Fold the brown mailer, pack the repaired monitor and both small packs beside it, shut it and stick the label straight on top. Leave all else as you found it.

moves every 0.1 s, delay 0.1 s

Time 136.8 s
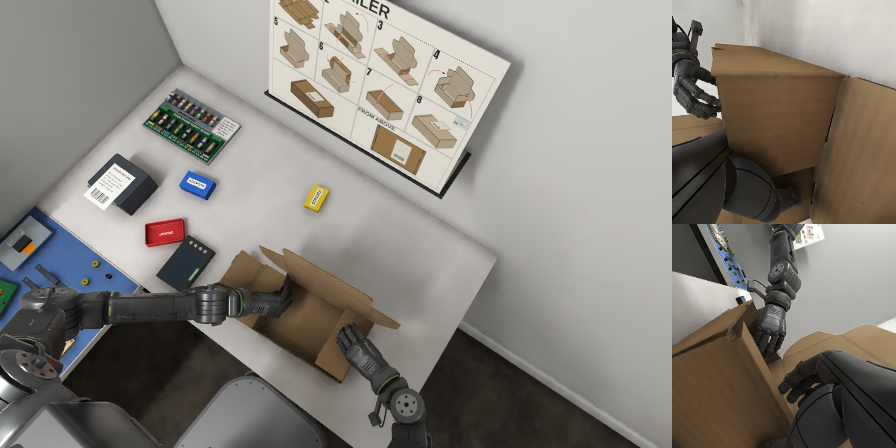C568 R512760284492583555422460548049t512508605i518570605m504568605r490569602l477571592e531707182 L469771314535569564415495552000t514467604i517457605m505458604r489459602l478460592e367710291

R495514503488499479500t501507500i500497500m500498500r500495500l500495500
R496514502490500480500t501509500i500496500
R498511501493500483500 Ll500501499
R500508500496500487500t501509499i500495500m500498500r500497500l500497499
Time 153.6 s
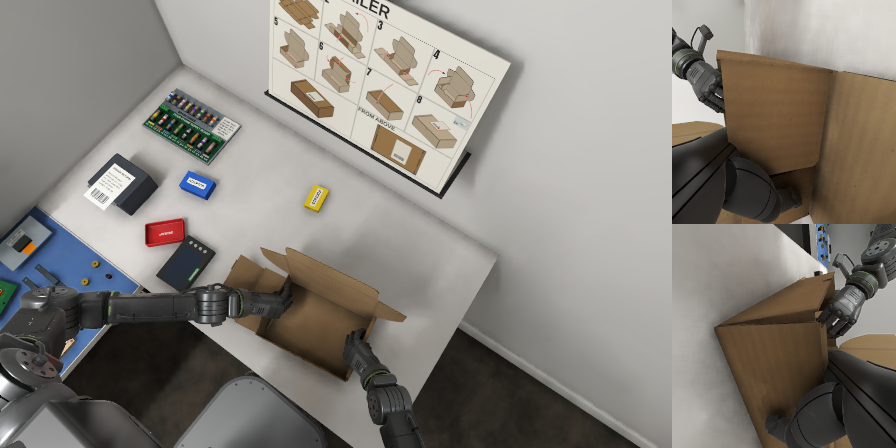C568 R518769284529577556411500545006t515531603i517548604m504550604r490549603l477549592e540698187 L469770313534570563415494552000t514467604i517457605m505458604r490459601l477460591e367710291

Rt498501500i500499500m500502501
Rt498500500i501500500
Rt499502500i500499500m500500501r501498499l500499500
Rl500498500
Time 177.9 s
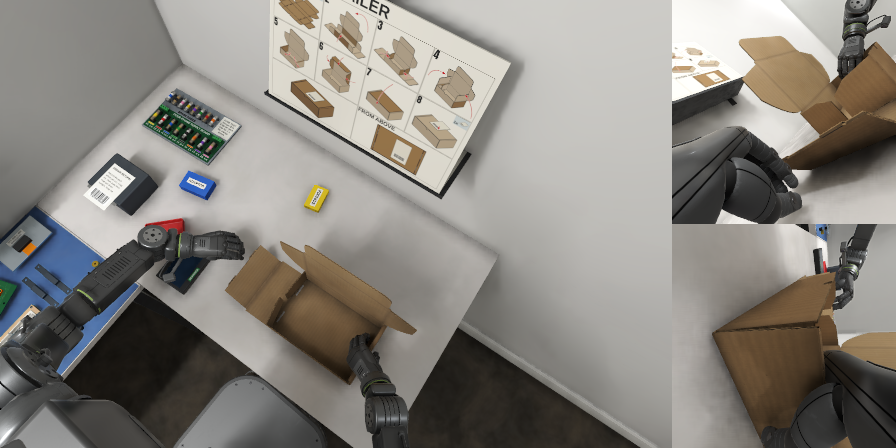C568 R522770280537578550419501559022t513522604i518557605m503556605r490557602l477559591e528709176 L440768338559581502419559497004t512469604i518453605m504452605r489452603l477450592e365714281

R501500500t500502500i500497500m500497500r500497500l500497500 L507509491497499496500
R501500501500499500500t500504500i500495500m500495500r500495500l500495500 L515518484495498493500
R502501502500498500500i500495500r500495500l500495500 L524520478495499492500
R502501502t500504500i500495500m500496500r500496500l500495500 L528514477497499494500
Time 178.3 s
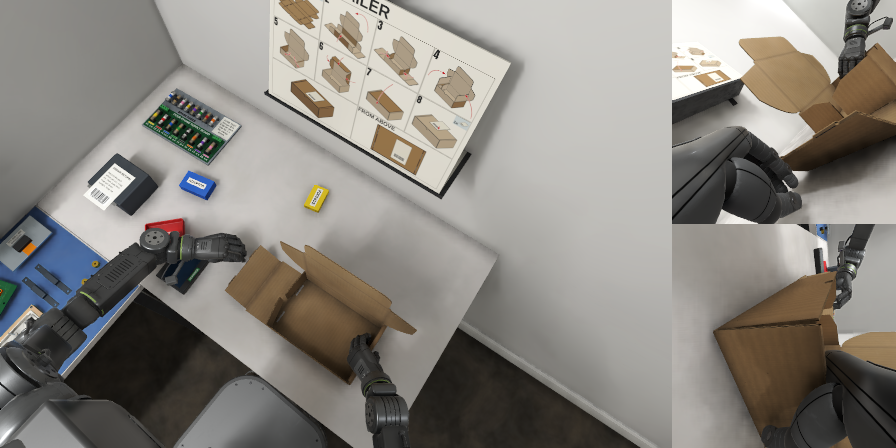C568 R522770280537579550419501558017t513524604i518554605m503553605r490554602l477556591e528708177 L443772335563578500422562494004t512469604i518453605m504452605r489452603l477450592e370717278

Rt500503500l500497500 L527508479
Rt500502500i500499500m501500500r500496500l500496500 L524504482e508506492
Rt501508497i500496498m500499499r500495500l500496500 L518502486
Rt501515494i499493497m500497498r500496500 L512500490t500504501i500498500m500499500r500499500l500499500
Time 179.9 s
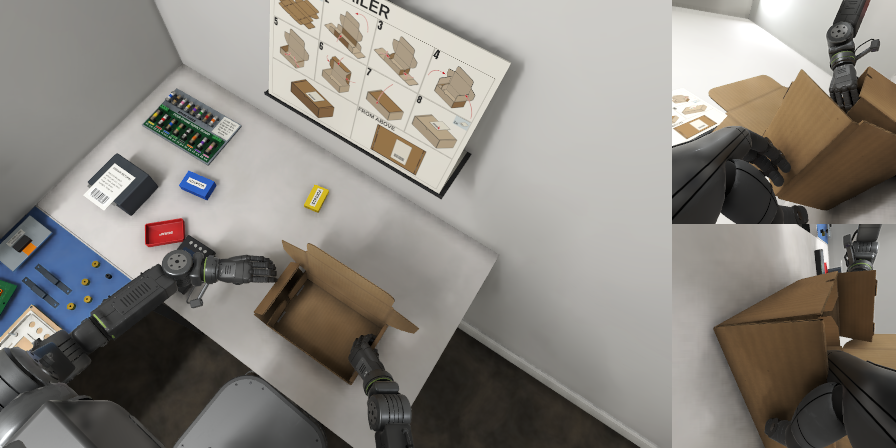C568 R522770281536579550418501557006t513529604i518547604m504548604r490547602l477547592e529708178 L462758320571570510429569516039t512484605i518428604m503436605r489436603l477434592e369719270

Rt500507498 L504498497503501499500i500497500
Rt500506498m500500499 Li500501500
Rt500505499i500499500 Li500504501
Rt500503499i499500500m500501500 Li500505501
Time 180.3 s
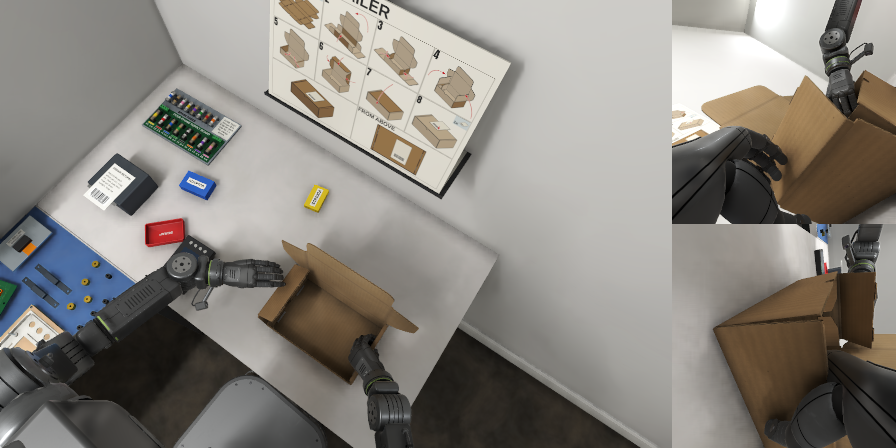C568 R522770281536579550418501557007t513528604i518547605m504548604r490547602l477547592e529708178 L464757319572568512431570520047t512488605i518424604m503433605r489433603l477431592e370720269

Li500506501
Rt500504499r500499500 Li500507500
Rt500505499i500498499m500499500 Li500506500
Rt500506499 Li500506500
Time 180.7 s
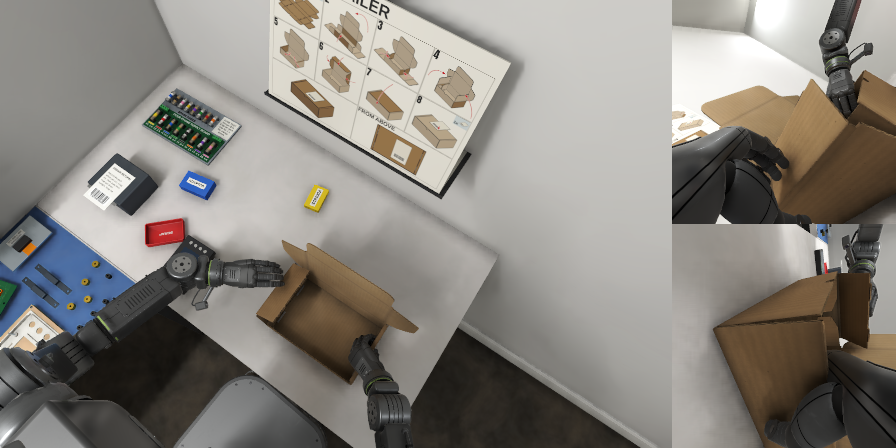C568 R522770281536579550418501557008t513528604i517548605m504549605r490547603l477547592e529708178 L464757319572568512431570520044t512488605i517430605m503433605r489433603l477431592e370720269

Rr500498499 L502499498t500502500i501502500m500498500r500498500l500498500
L512498492504502499500
Rt500504499i500499500 L523497486509504497500
Rt500503499 L529498482512507497500
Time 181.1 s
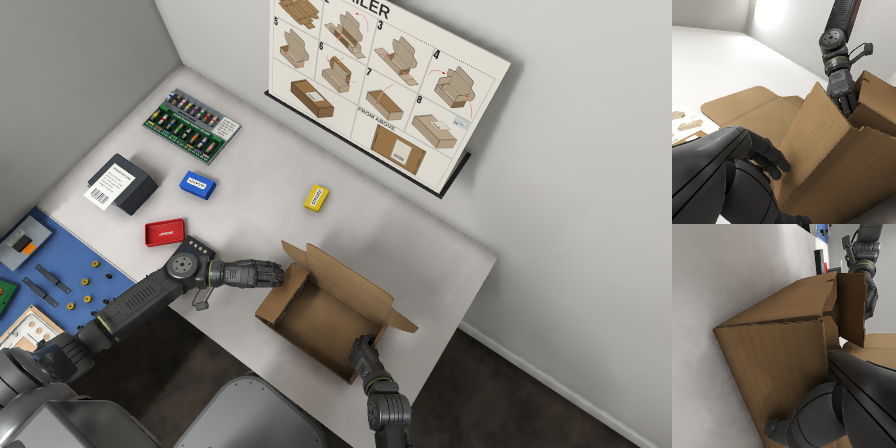C568 R522770281536579550418501557007t513528604i517547604m504548605r489547602l477547592e529708178 L466757318573568513432570522045t512490605i518433605m503432605r489431603l477429592e371720269

R500500500i501500500r500499500 L530500482513509500500t501500500
Rt500502499 L525503487512511509500
Ri500501500 L519505491511512518500
L513506495511512525500
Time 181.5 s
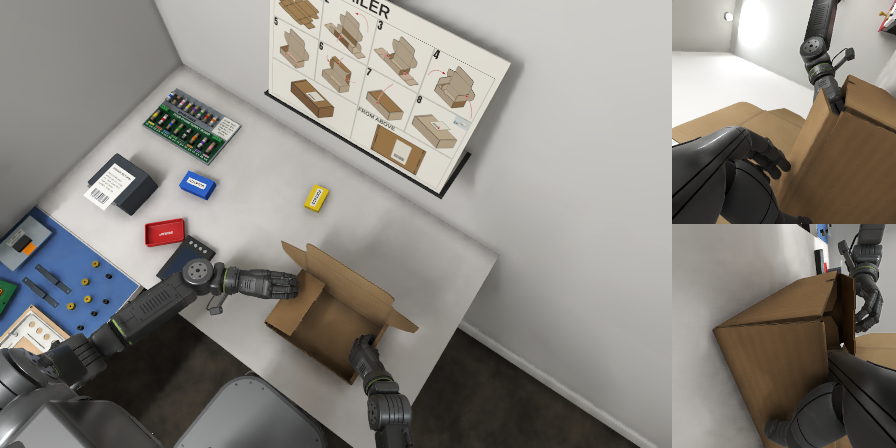C568 R523770281536579550418501557008t513527604i518548605m504548605r489547603l477547592e529708178 L475757312572568514433563538045t513490605i518432605m503431605r489431603l477429592e375721273

Rt500504499i500499500r500498499 L509508496511511527500i500499500
Rt501506499i500498500 L506510497511507525500
Rt501507499m500499500 L504512497512504522500i500500501
L504513497513501520500
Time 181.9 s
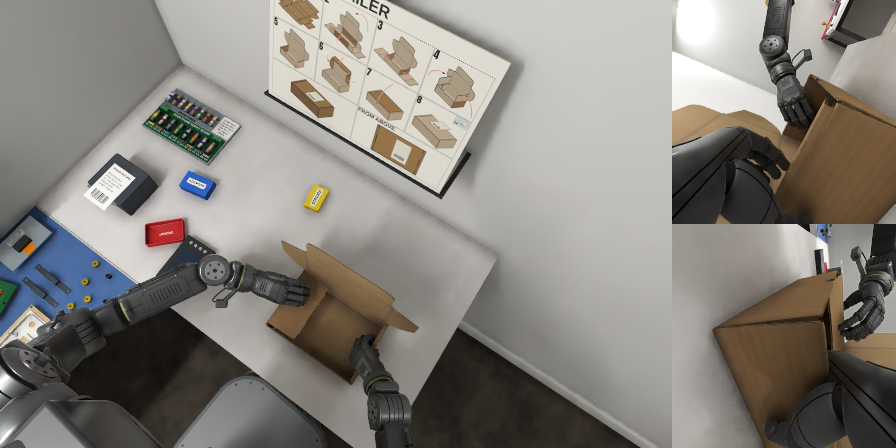C568 R523770281536579550418501557007t513528604i518547605m504548605r489547602l477547592e529708178 L478761311552584517423537552046t513490605i518430605m503431605r489431603l477429592e375717285

Rt500505499 L503514497514500518500t500497500i500501500m500503500r500503500l500502500
Rt500503499 L501512499512499514500t500495500i500499500m500505500r500505500l500504500
Rt500502499i500500499m499500500 L499508501510499510500t499500500
L497506501509500507500t500495500i500503500m500501500r500503500l500504500
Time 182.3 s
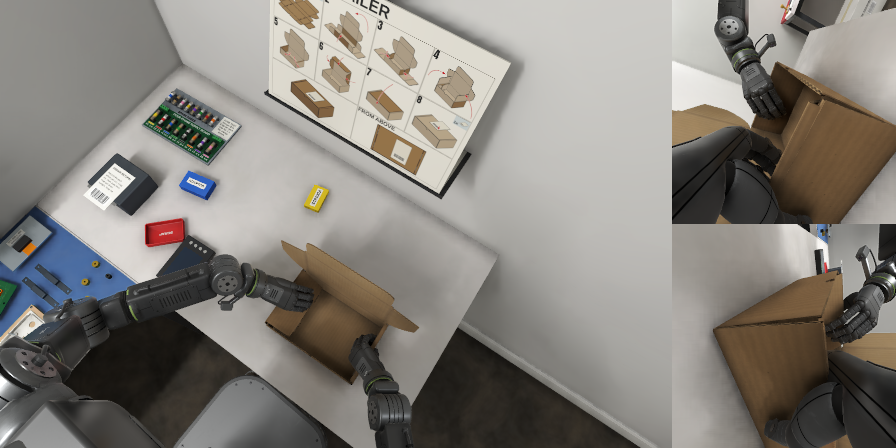C568 R522770281536579550418501557007t512528604i518547605m504548605r489547602l477547592e529708178 L478765311536589529418514556043t513488605i518429606m503435605r489434603l477432592e377716287

Rt500501500m500501500 L497505501508500505500t500493499i500505499
Ri500500501r501499500 L496506500510500502500
Rt501503499i500499500 L496506499512499499500t500494499i500506500m500503500r500503500l499503500
Rm500499500 L496506499514499497500t500495500i500506500r500504500
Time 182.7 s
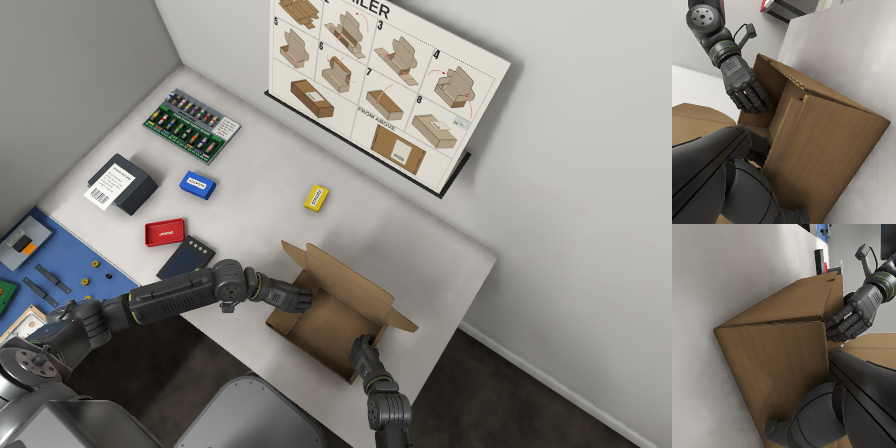C568 R522770281536579550418501557008t512527605i518548605m503548605r489547603l477547592e529708178 L478767312531587538418505557037t513482604i518431605m503435605r489436603l477435592e377717285

Rr500498499 L497506499514500496500t500496500i500506500m500503500l500503500
Rt500502500i500499500 L499511501511500497500t500496499i500506499m500504499r500503500l500503500
Rt500504500 L500516502507500499500t501495499i500506499m500504499r500503500l500504500
L501516502t501494499i500507500m500504500
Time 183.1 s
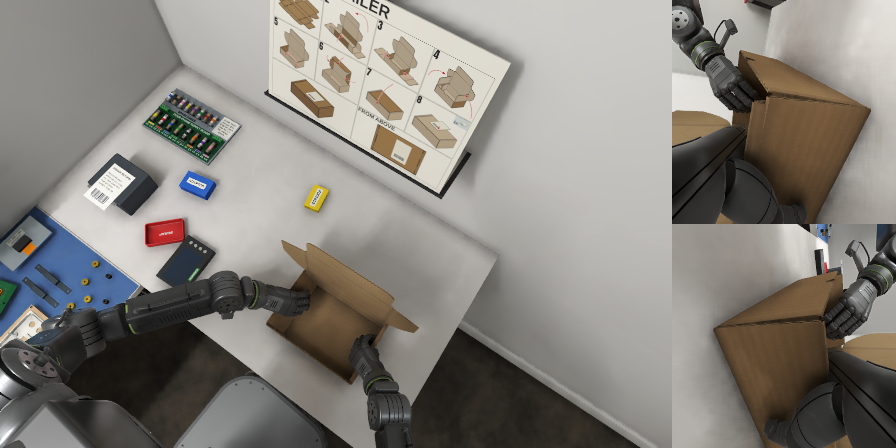C568 R522770281536579550418501557008t513527604i518548605m503548605r489547603l477547592e529708178 L477770312535579550418500557028t513478604i517435605m503438605r489441603l477439592e376718281

Rt500503499 L500514501t501493499m500503500
Rt500502499 L499513501t501491498i500507499m500503499r500502500l500501500
Rt500501499 Lt501489497i500507499m500504499r500503500l500502500
Rr500499499 Lt502488497i500507499
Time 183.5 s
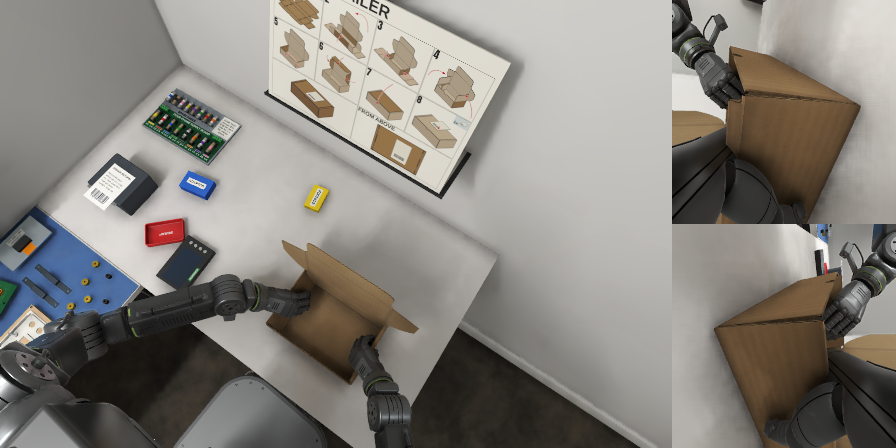C568 R522770280536578550418501557008t513528604i518548605m503548605r489547603l477547592e529708178 L477771312533580551417498556024t512477604i517440605m503442604r489443603l477441592e377719281

L499510502t502487497m500503500l500502500
Ri499500500r500499500 L498503502t502486497i500506499m500503500
Rt500501500 L498497503t503485496i500506499
L497495504t503482495i500509498m500505499r500502500l500502500
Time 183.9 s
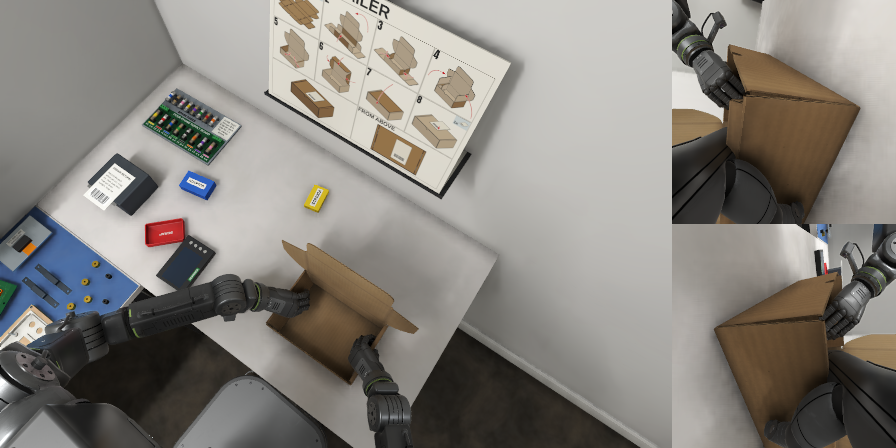C568 R522770280536579550418501557008t513527604i517548605m503548605r489547602l477547592e529708178 L477771312531580551417497556020t511476604i517442605m503444605r489445603l477443592e377719281

Ri501500500 L495495504t503481494i500510497m500506498r500503500l500503500
L494496503t502481493i500511497m500507498
L494498502t501480493i499512497m501507498r500503500l500503500
Lt500481492m501507498r501505498
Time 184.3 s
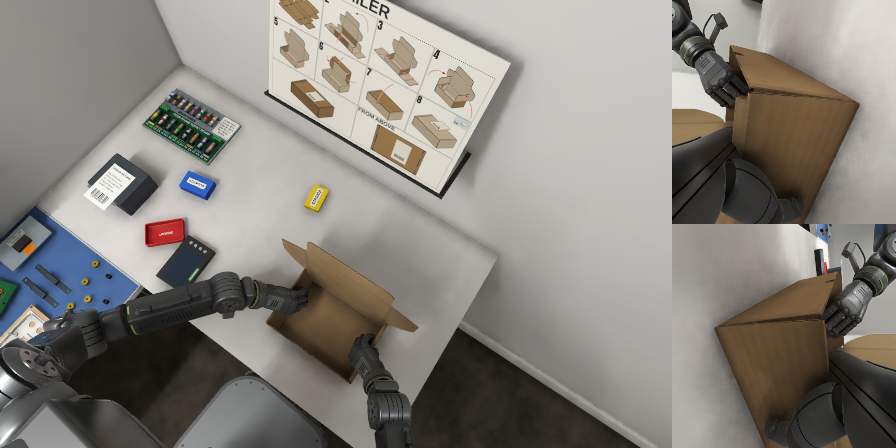C568 R522770281536579550418501557008t513528604i518549605m503548605r489548603l477547592e529708178 L476770314532579551417498556014t514472603i518445605m503446604r489447603l477446592e375718282

Lt500480492i499511497m501507498r501506498
Lt501479491i500511497m500508498l500502500
Lt501478490i500511496
Lt501476489i500511496m500508497l500502500
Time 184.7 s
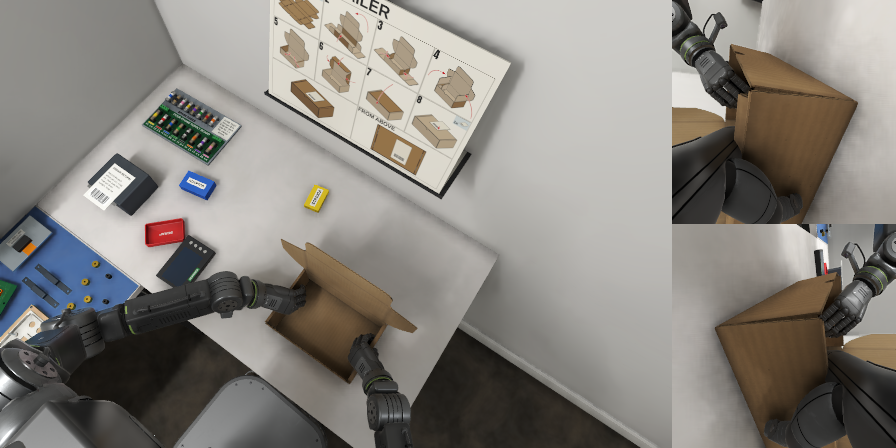C568 R522770281536579550418501557008t513528604i518549605m503549605r489548603l477547592e529708178 L476770314532579552417497556008t513470603i517449604m504449604r490450602l477448592e375718282

Lt501475488i500511496m500508497l500502500
Lt501474488r500504499l500502500
Lt502473486i499510496m500508497l500502500
Lt501475487i499509497l500502500
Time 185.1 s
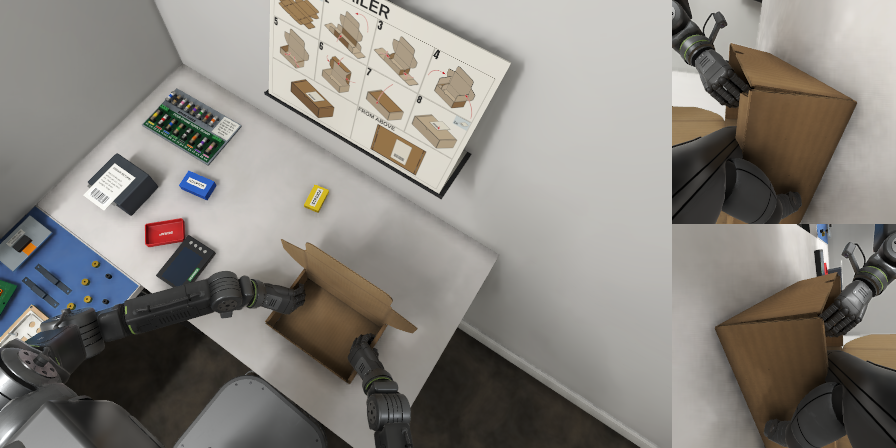C568 R522770281536579550418501557008t513528604i518549605m503549605r489548603l477547592e529708178 L475770314532579552417497555004t513468603i518452604m504451604r490451602l477451592e375718282

L498499499499502494500t500479491i499506498m500506498
L498498499498502491500t499483493i500504499m500505498r500503499
L498497499497502488500t499485494i500503499m500504498l500502499
L498497499496501486500t498487495i500501500r500502499
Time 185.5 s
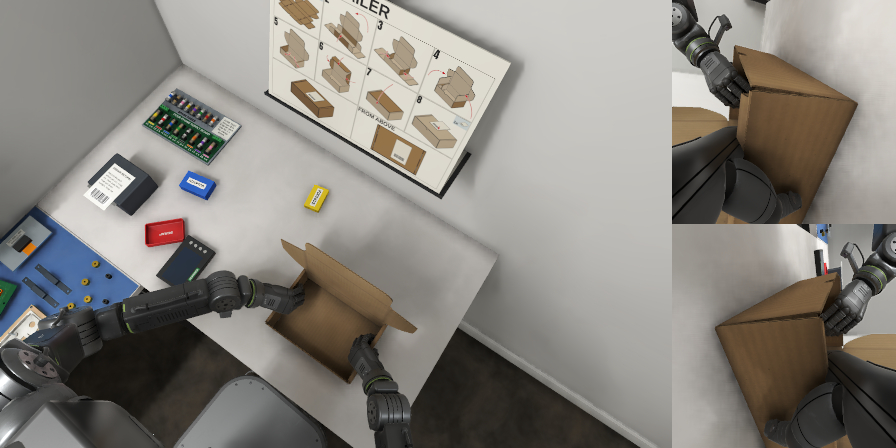C568 R522770281536579550418501557008t513528604i518549605m503549605r489548603l477547592e529708178 L476770314537579550417503556005t513470604i517452604m503452605r490451602l477451592e374717283

L498497500496501485500t498488495m500503498l501501499
L499497499496501485500t498488496i500499501m500502499
L498497500496501485500t498488496r500501500
L498498500497501486500i500501499m501501500l500502500
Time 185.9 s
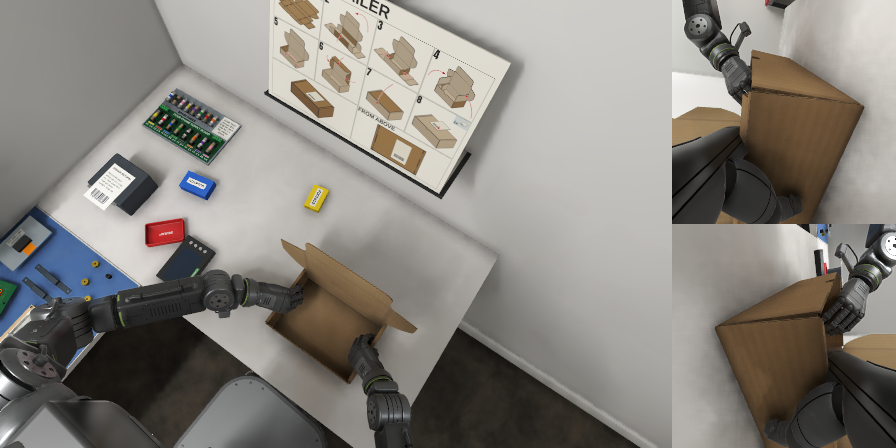C568 R522770281536579550418501557008t513528604i518549605m503549605r489548603l477547592e529708178 L476769313548576545419518556008t511472605i517451605m503452604r489451602l478449592e371713288

L498502500498500490500t499488496l500502500
L499507500
Rm500499500 L500509499501501496500t503488496m500502499r500503499l499504499
L500511498
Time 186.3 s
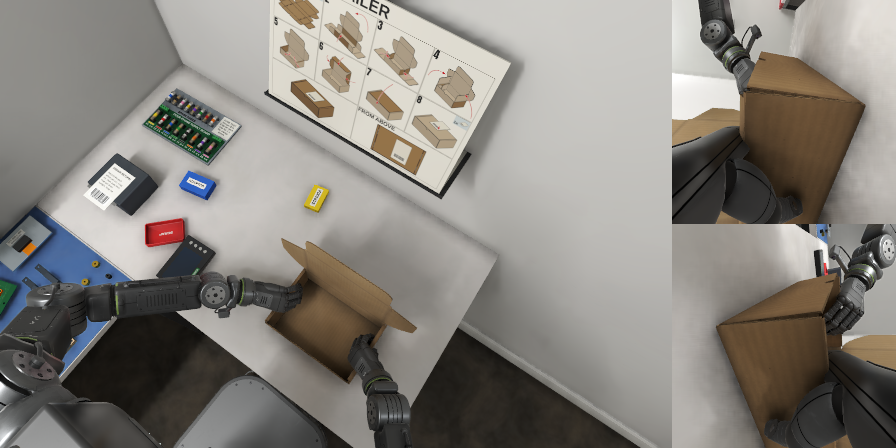C568 R522770280536579550418501557009t513528604i518549606m503549606r489548603l477548592e529708178 L476769314553571547421521558008t512472604i517453603m504452605r489450603l478448593e370710293

Ri499500499m500501499r500503499l500504500
R501501503500500500500i499500499r501503499 L500502502498499500500
Rl500504499
Ri500496499r501499498 Li500501500
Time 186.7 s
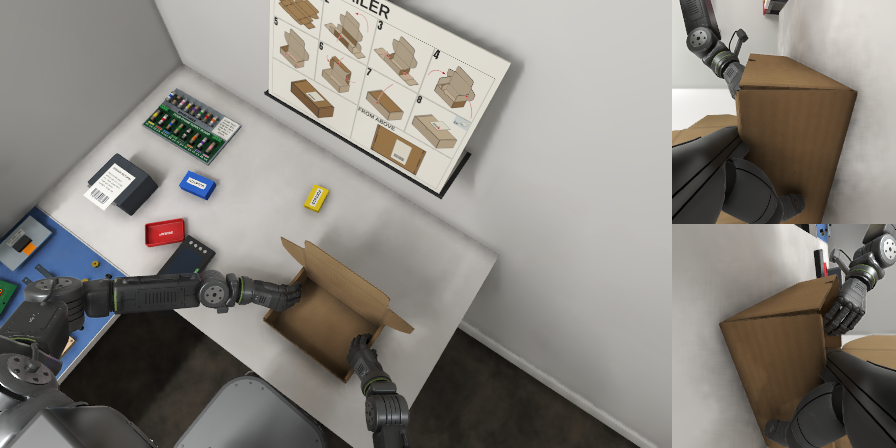C568 R521770281537579549418502558012t513528604i518553606m503553606r490553603l477553592e528709179 L475768316552569550423514562007t514471604i517452604m504451605r489450603l477450592e370707297

Ri500495499m500496498r500498498 L503503496494497496500
Ri500494499m500495498r500497498l500499500
Rr500497499
Ri499493498m501494498r500497499 L503502495e501514476
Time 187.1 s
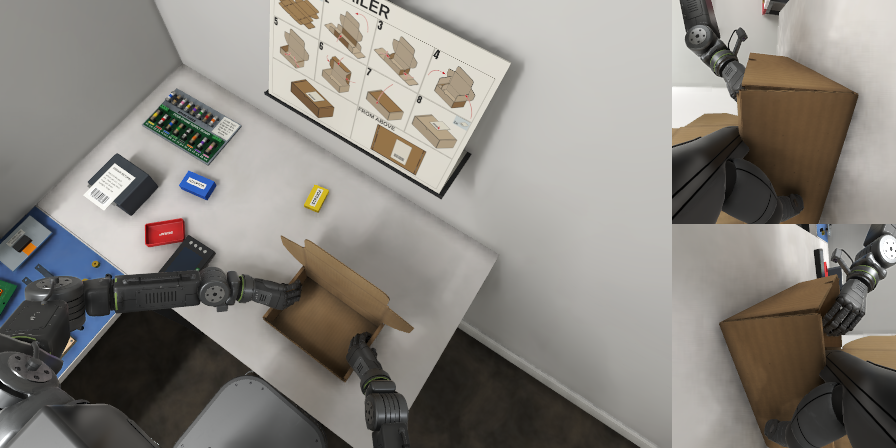C568 R521770281537579549418502558012t513528604i518553606m503553606r490552602l477553591e528709179 L475768316552570549422515561007t513471604i517451604m504451605r489450603l477449592e370708296

Rr500496499 Le502523462
Ri499493498m501494498 Lt500490497m500502499e505528452
R502501500i500493498m500494498 L503502495e509529448
Rr500497500 Le513526448
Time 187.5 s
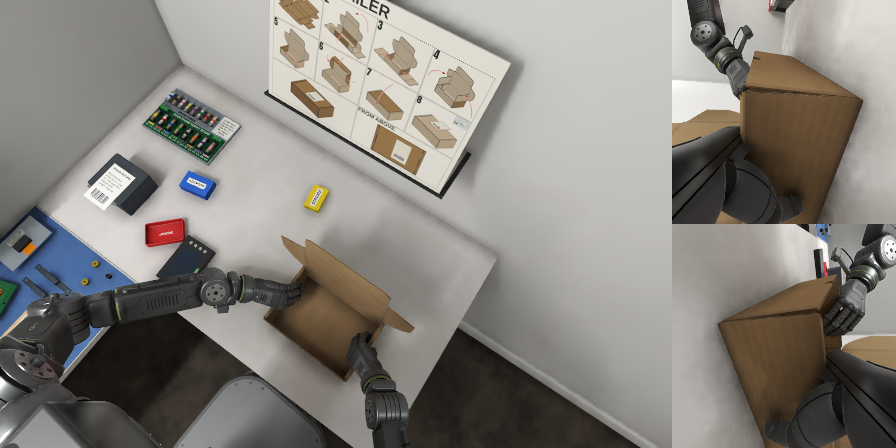C568 R521770281536579550418502557009t513528604i517550605m504550605r490550601l477552591e528709179 L476768316551572547421519558008t511472604i517452604m504451605r489450603l476448592e371715285

Lt503489497e516523451
Rr500500501 L499501498
Rr500502501
hold
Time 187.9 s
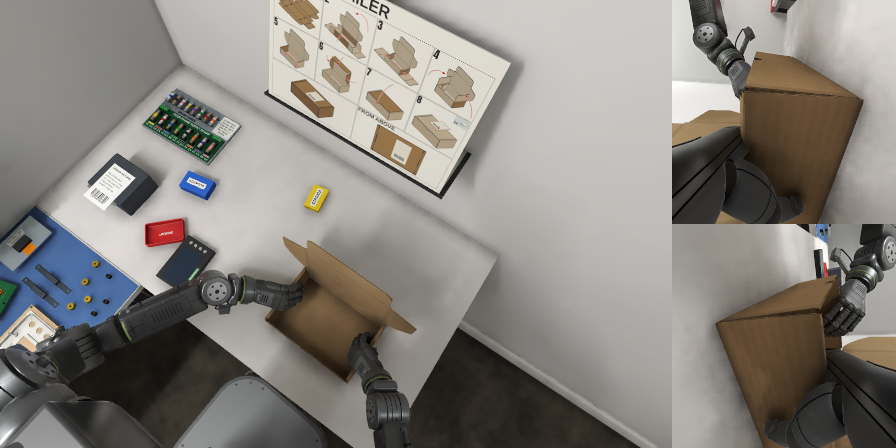C568 R522770281536579550418501557008t513528604i518548605m504548605r489549602l477552591e529708178 L476768315552571547421519559008t512472604i517452604m504451605r489450603l476448592e375720274

hold
Ri500497499m500498500
Rm500499500 L499502499
Ri500498499 Lt503487496i500501500
R500501500 L499502499499500498500t504478491i500506498m500504498r501504498l501504499
R499501501500501500500 L498502499496500497500t506468484i499512495m500507497r501506498
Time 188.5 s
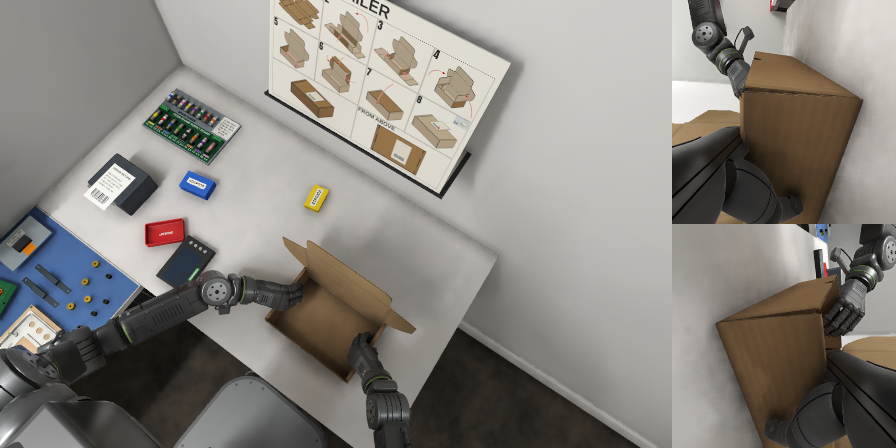C568 R522770281536579550418501557008t513528604i518549605m503549605r489550602l477552591e529708178 L476768315552571547421519558007t512471604i517453604m504451605r489450603l476448592e375721273

R499501502m500499499 L498502499493501497500t506468483
R498501503500502500500i500498500 L498501499491501496500t506467483m500507497l501505499
Rt500501500m499500500 L499501499490501496500
Ri500499500m500501500 L499501499490501496500t508467483
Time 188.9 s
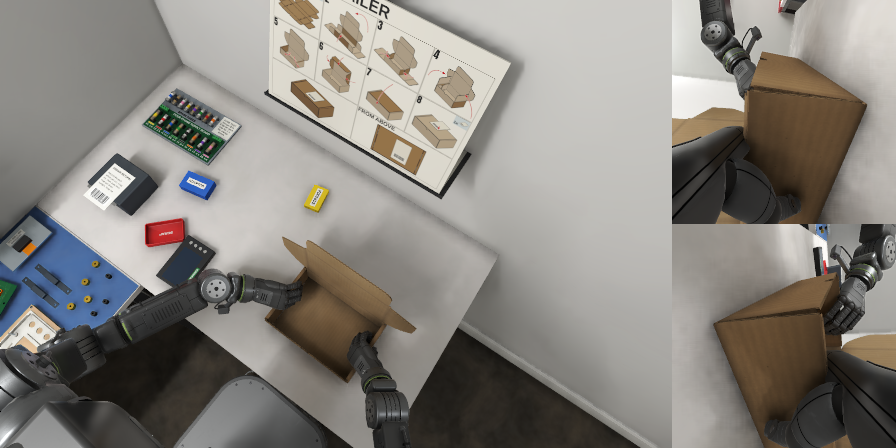C568 R522770282537579549419501559008t512527604i518548605m503548604r489550602l477552591e528709179 L476768315553574541421525557004t510471604i516455603m503453604r489450603l476447593e375720274

Ri499500500m500501501 L500501499492500497500
Ri499501500 L500501499i501509496l500507498
Rt501503500m500501501 Lt510467482
Ri500501501m500501500
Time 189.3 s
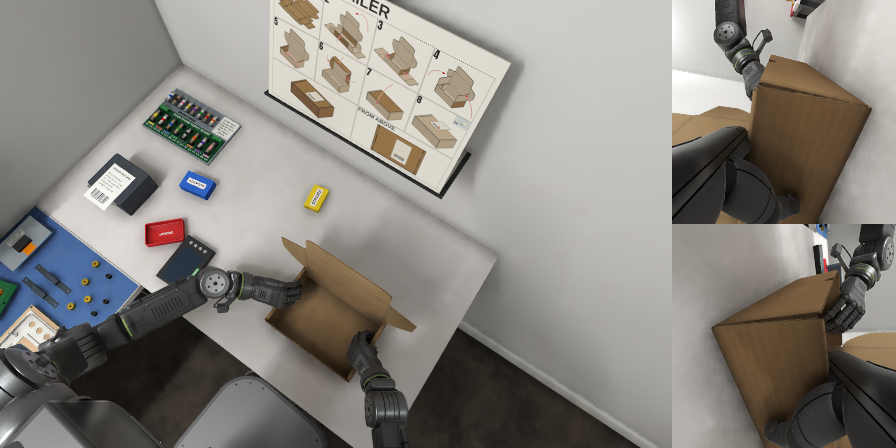C568 R521770282537579549419501559010t512527605i517548605m503549605r489550602l477552591e527709179 L476768315554575537422529555004t510471604i517455603m503452604r489450603l477446593e376720274

Rt501504500 Ll500507499
Ri501501500 Ll499507499
Rt501505499 L500503499t510471486i499506497m501505498
L500507499499500501500t510474488i499505498
Rt502505498 L501511499500500502500t510476489i499504498m501504498r500505498
Rt502505498 L501512499t510477491i500503499m500504499
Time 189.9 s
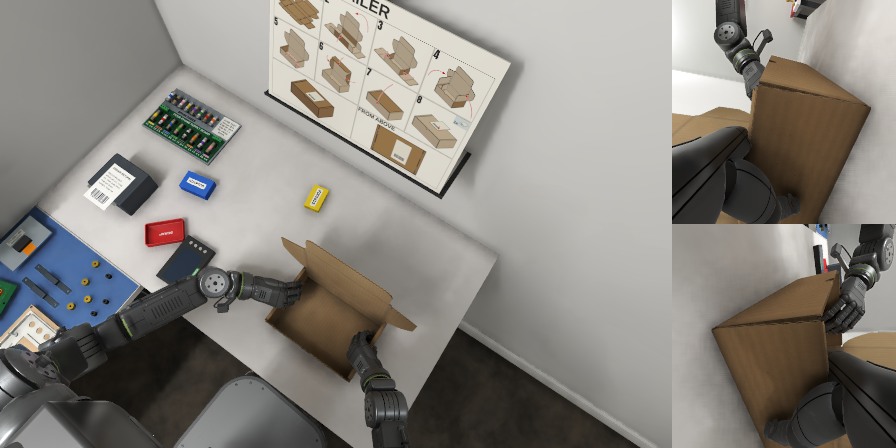C568 R521770282537579549419501559010t512527605i518550605m503550605r489550602l477552591e527709179 L476769315554575537422528556005t510471604i517455603m503452605r489450603l476446593e376720275

Rt502506498 L501512499t505479492i500504498m500505498r501505498l501506499
Lt505480492m500504498
Lt506481493r501505498
Li500504499r501504498
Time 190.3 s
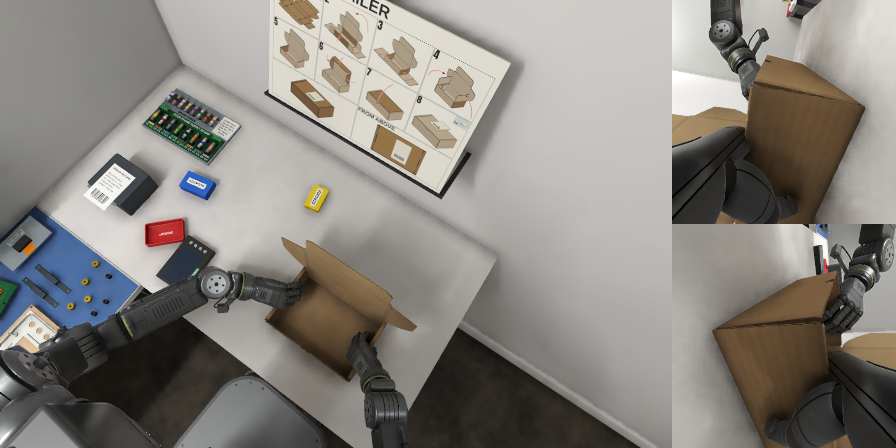C568 R521770282537579549419501559010t513528605i518550605m503550605r489550602l477552591e527709179 L475770315552577537421527556004t507470603i517454603m503452605r489449603l475446593e376720275

Rt501506498 Lt507482494
hold
Rt501507498 Li499503499r500503499
Lt507482494
